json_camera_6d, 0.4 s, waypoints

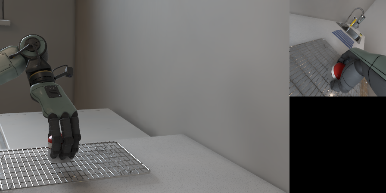R -208 128 1042, -4 98 19, 61 18 -78, 54, tips 20 19 148, 28 92 150, 5 92 150, -16 86 146. Camera 1300, 5 -98 -19
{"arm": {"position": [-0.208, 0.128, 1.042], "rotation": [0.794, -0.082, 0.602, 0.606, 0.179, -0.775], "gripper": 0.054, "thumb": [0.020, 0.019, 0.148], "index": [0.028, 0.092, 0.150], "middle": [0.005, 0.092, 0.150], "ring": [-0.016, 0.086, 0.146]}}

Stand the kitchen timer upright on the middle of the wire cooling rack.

{"arm": {"position": [-0.209, 0.135, 1.043], "rotation": [0.793, -0.082, 0.604, 0.608, 0.180, -0.773], "gripper": 0.039, "thumb": [0.020, 0.042, 0.144], "index": [0.027, 0.078, 0.148], "middle": [0.005, 0.082, 0.148], "ring": [-0.016, 0.087, 0.146]}}
